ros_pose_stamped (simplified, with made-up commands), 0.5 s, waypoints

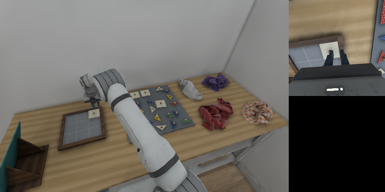R 709 255 875, 1 0 -100, -6 -100 0, 22. Base. Camera 3 127 1577, 70 -21 -68, -29 -96 0
pose: {position: {x: 0.7092, y: 0.2551, z: 0.8748}, orientation: {x: 0.999, y: -0.031, z: 0.007, w: 0.001}}
gripper: {position: 0.0218}
base: {forward: 0.0000, left: 0.0000, turn_left: 0.000}

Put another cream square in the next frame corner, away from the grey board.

pose: {position: {x: 0.7588, y: 0.0774, z: 0.8767}, orientation: {x: 1.000, y: -0.013, z: 0.028, w: 0.003}}
